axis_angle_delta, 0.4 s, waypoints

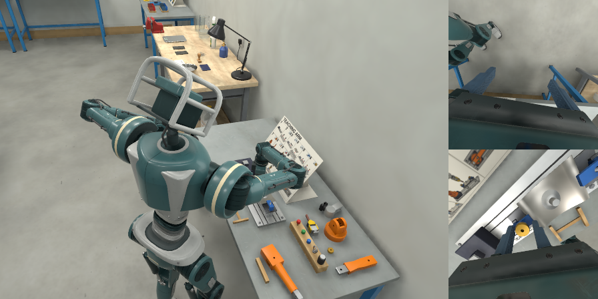R 518 -102 872, -1 0 -100, -90 -43 1, 37. L 300 343 930, 0 0 -100, 71 70 0, 110. Base. Camera -530 -558 1956, 66 43 -62, 57 -82 5

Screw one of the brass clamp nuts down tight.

right position: 0.0 0.0 0.1; rotation: 0.01 0.00 1.00 35.4; gripper: 3.7
left position: 0.0 0.0 -0.1
